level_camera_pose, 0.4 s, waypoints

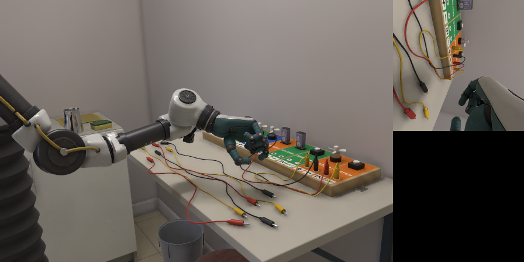R 127 303 765, 39 61 -69, 89 -5 45, 12, tips 18 28 106, 17 66 108, 6 43 74, -10 41 66, -21 39 59. Base. Camera 1261, -1 28 96, 100 5 0
R532576441539561431589495545012t500500500i500500500m500500500r500500500l500500500 B500500500

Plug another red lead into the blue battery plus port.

R529592437531576443588500548012t500499501r500500499l499500500
